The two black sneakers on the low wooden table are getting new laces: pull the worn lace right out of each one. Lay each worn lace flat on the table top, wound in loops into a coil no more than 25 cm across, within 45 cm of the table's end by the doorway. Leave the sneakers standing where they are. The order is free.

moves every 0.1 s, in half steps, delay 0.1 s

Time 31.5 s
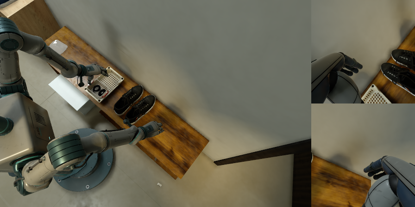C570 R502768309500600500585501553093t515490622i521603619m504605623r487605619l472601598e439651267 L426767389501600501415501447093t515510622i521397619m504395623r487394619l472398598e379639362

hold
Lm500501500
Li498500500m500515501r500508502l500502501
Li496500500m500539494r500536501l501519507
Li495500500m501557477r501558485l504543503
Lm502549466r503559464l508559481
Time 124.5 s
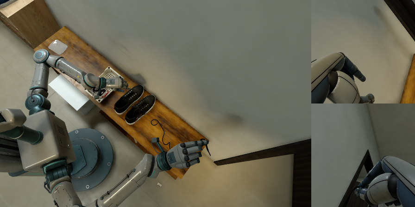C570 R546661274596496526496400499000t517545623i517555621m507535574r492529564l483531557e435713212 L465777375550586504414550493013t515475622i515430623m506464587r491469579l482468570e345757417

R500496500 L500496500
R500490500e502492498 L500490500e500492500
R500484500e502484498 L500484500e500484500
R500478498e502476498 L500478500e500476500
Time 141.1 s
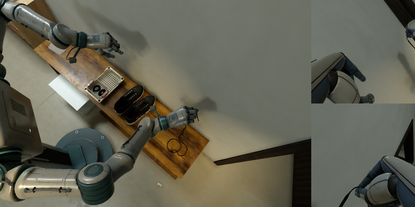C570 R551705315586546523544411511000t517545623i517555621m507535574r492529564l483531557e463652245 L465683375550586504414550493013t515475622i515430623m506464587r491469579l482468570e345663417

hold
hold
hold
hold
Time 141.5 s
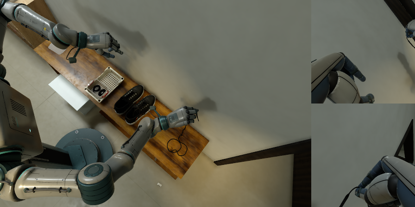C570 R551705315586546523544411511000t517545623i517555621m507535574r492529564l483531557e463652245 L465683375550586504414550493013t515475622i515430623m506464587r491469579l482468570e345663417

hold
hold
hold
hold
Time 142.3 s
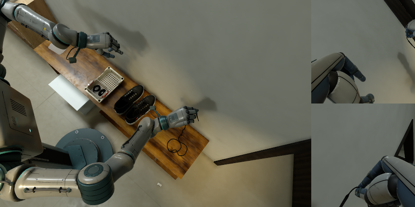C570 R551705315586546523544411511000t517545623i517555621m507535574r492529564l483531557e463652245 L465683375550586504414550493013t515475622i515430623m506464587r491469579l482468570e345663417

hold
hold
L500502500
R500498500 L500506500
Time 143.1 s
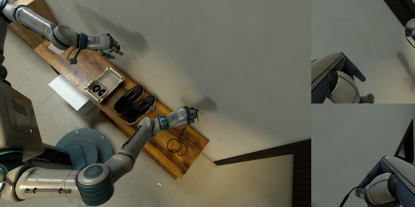C570 R552705315586545523544411511000t517545623i517555621m507535574r492529564l483531557e462653244 L465685375550586504414550493013t515475622i515430623m506464587r491469579l482468570e345665417

Re499508494 L500516500e500516500
Re497508495 L500518500e500518500
Re496510493 L500520500e500522500
R500500500e496512491 L500522500e500524500
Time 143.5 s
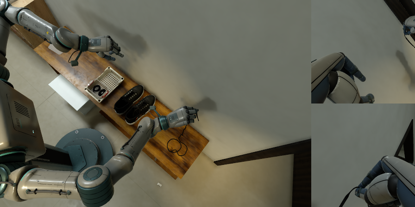C570 R551705316586545523544411512000t517545623i517555621m507535574r492529564l483531557e462654243 L465689375550586504414550493013t515475622i515430623m506464587r491469579l482468570e345668417

Re496510491 L500526500e500526500
Re496512491 L500528500e500528500
Re496514491 L500530500e500528500
Re496516491 L500530500e500530500
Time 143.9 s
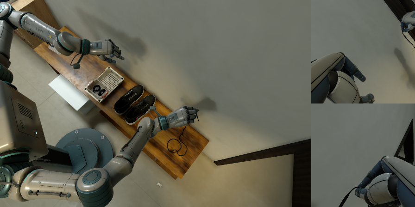C570 R551705316586546523544411511000t517545623i517555621m507535574r492529564l483531557e461657241 L465694375550586504414550493013t515475622i515430623m506464587r491469579l482468570e345674417

Re493516489 L500532500e500534500
R500498500e493518489 L500534500e500536500
Re493520489 L500536500e500536500
Re491520490 L500536500e500536500
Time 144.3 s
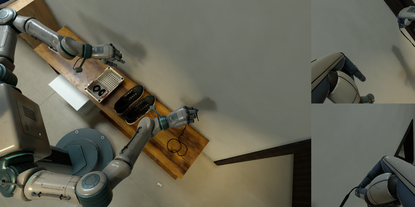C570 R552705316586545523544411511000t517545623i517555621m507535574r492529564l483531557e460661239 L465702375550586504414550493013t515475622i515430623m506464587r491469579l482468570e345681417

Re491522490 L500538500e500540500
Re491522490 L500540500e500542500
Re491524490 L500542500e500542500
Re491526488 L500542500e500542500
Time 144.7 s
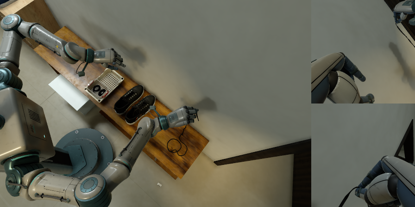C570 R551705316586546523544411512000t517545623i517555621m507535574r492529564l483531557e458665237 L465710375550586504414550493013t515475622i515430623m506464587r491469579l482468570e345690417

Re491524490 L500542500e500542500
Re492522492 L500544500e500540500
Re492522492 L500546500e500538500
Re492522492 L500548500e500540500
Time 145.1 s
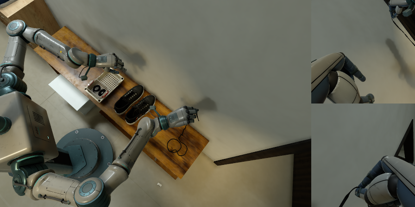C570 R552705316586546523544411512000t517545623i517555621m507535574r492529564l483531557e456671235 L465721375550586504414550493013t515475622i515430623m506464587r491469579l482468570e345699417

Re492522494 L500542500e500538500
Re490522494 L500534500e500534500
Re490526494 L500536500e500538500
Re490528492 L500540500e500542500
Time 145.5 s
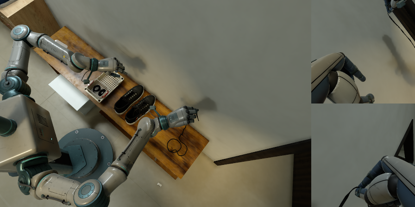C570 R552705316586545523544411511000t517545623i517555621m507535574r492529564l483531557e454676233 L465729375550586504414550493013t515475622i515430623m506464587r491469579l482468570e345707417

Re490528494 L500544500e500542500
R498500500e490528494 L500544500e500542500
Re491528496 L500542500e500542500
Re491528496 L500540500e500542500
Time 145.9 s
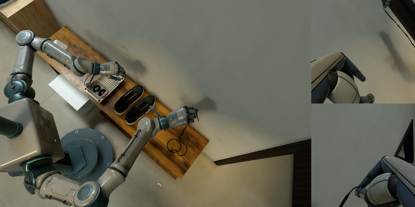C570 R551705316586546523544411511000t517545623i517555621m507535574r492529564l483531557e452682232 L465739375550586504414550493013t515475622i515430623m506464587r491469579l482468570e345716417

Re491528498 L500540500e500542500
Re491528498 L500542500e500542500
Re491528498 L500542500e500542500
Re491528498 L500540500e500540500
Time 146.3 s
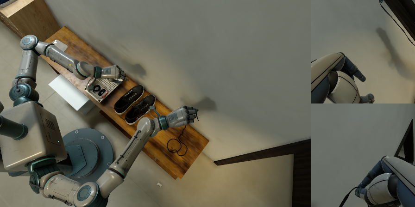C570 R551705316586546523544411511000t517545623i517555621m507535574r492529564l483531557e451688231 L465748375550586504414550493013t515475622i515430623m506464587r491469579l482468570e345726417

Re492528500 L500542500e500540500
Re492528500 L500540500e500540500
Re492526500 L500538500e500540500
Re492526502 L500538500e500538500
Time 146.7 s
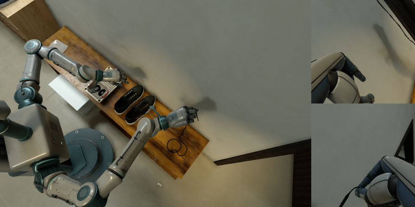C570 R552705316586546523544411511000t517545623i517555621m507535574r492529564l483531557e449694231 L465757375550586504414550493013t515475622i515430623m506464587r491469579l482468570e345735417

Re490526502 L500536500e500536500
Re490528502 L500536500e500538500
R500500500e492530502 L500538500e500540500
Re493528504 L500536500e500540500
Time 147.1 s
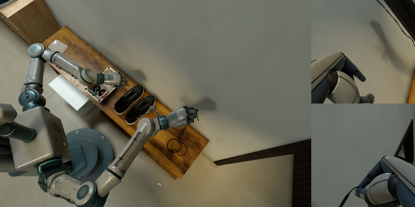C570 R551705316586546523544411511000t517545623i517555621m507535574r492529564l483531557e447700232 L465765375550586504414550493013t515475622i515430623m506464587r491469579l482468570e345743417

Re491528504 L500534500e500538500
Re491528504 L500532500e500538500
Re493526504 L500530500e500534500
R498502500e495522503 L500528500e500528500
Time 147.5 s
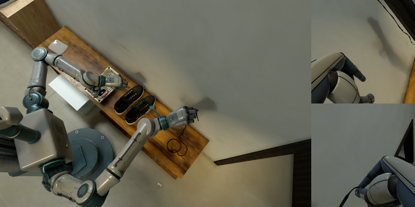C570 R552705316586546523544411511000t517545623i517555621m507535574r492529564l483531557e445707233 L465773375550586504414550493013t515475622i515430623m506464587r491469579l482468570e345752417

Re495518503 L500526500e500526500
Re495516503 L500524500e500524500
Re497516503 L500522500e500522500
Re497516503 L500520500e500520500
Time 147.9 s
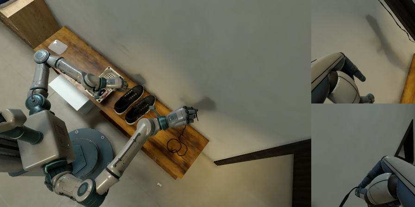C570 R551705316586545523544411511000t517545623i517555621m507535574r492529564l483531557e444711234 L465778375550586504414550493013t515475622i515430623m506464587r491469579l482468570e345757417

Re497514503 L500518498e500518500
Re497510503 L500516500e500514500
Re497508503 L500512500e500512500
L500510500e500510500
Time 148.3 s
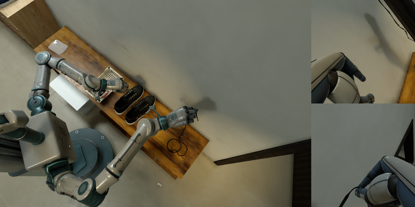C570 R551705316586545523544411511000t517545623i517555621m507535574r492529564l483531557e444714235 L465782375550586504414550493013t515475622i515430623m506464587r491469579l482468570e345761417

L500508500e500508500
L500506500
hold
hold
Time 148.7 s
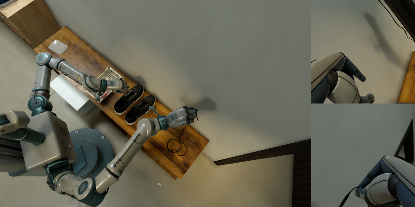C570 R551705316586545523544411511000t517545623i517555621m507535574r492529564l483531557e443715235 L465783375550586504414550493013t515475622i515430623m506464587r491469579l482468570e345763417

hold
hold
R481514498
R458526495498500502500
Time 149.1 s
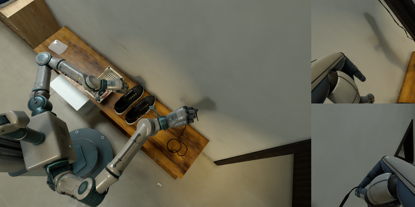C570 R551706316586545523544411511000t517545623i517555621m507535574r492529564l483531557e443715235 L465783375550586504414550493013t515475622i515430623m506464587r491469579l482468570e345763417

R439536483499500504500
R428546473499500504500
R427552457499498504500
R431556442497500507500e476532413
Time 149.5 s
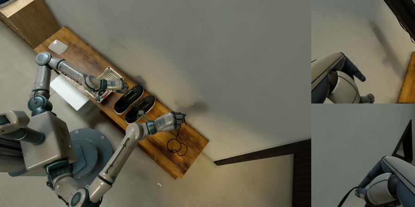C570 R537714311585547523546412512000t517545623i517555621m507535574r492529564l483531557e438713226 L465783375550586504414550493013t515475622i515430623m506464587r491469579l482468570e345763417

R443556429497500507500e490566402
R456556422497500507500e497594398
R472556412497500507500e496614402
R489556408499500506500e489622414
